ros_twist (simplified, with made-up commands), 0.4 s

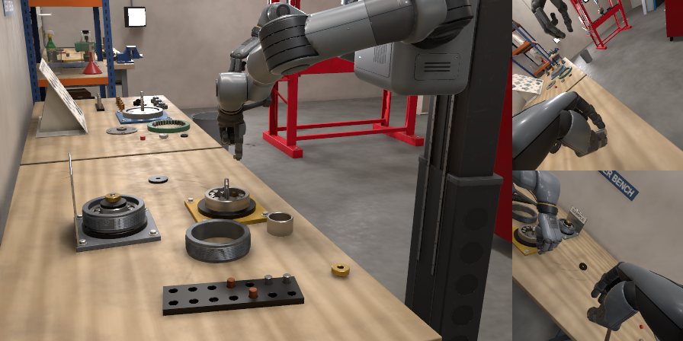R 356 -467 267, 0 -1 -100, 95 33 0, 17, tips 17 30 124, 25 63 125, 6 63 125, -13 40 67. L 415 -204 108, -6 1 -100, -2 100 1, 1, tips 17 -35 124, 25 -59 125, 6 -45 65, -13 -42 58. Camera 574 1158 492, -15 -94 -30, -99 15 0

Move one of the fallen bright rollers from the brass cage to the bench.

right_twist: {linear: {x: 0.000, y: 0.000, z: 0.000}, angular: {x: 0.00, y: 0.00, z: 0.00}}
right_gripper: {position: 0.017}
right_thumb: {thumb_x: 0.000, thumb_y: 0.000, thumb_z: 0.000}
right_index: {index_x: 0.000, index_y: 0.000, index_z: 0.000}
right_middle: {middle_x: 0.000, middle_y: 0.000, middle_z: 0.000}
right_ring: {ring_x: 0.000, ring_y: 0.000, ring_z: 0.000}
left_twist: {linear: {x: -0.002, y: -0.008, z: -0.145}, angular: {x: -0.01, y: -0.04, z: 0.57}}
left_gripper: {position: 0.000}
left_thumb: {thumb_x: 0.000, thumb_y: 0.000, thumb_z: 0.000}
left_index: {index_x: 0.000, index_y: 0.000, index_z: 0.000}
left_middle: {middle_x: 0.000, middle_y: 0.000, middle_z: 0.000}
left_ring: {ring_x: 0.000, ring_y: 0.000, ring_z: 0.000}
